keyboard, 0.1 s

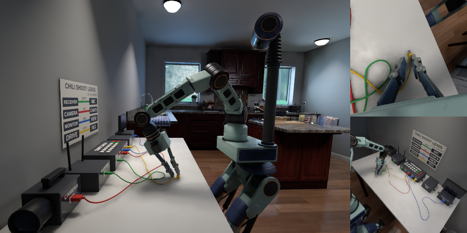R 1 320 751, 48 87 13, 87 -46 -17, 17. Base. Camera 352, 0 10 100, 100 -2 0

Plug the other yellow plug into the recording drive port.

> x1
